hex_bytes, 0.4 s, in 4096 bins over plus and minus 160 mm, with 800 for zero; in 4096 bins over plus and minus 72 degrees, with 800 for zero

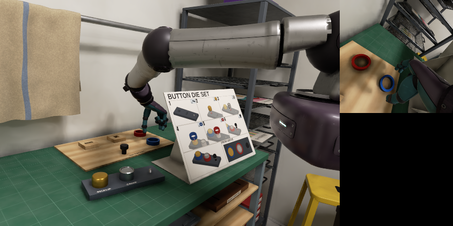R -50 292 957, 0 100 -1, 74 0 67, 77, tips 15 1 124, 24 93 125, 6 92 125, -10 40 66, -21 39 60. Base. Camera 369, 2 22 97, 100 -7 0

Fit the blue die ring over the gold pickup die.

80680781C800800800335800800800800800800800800800800800800800800800800800800
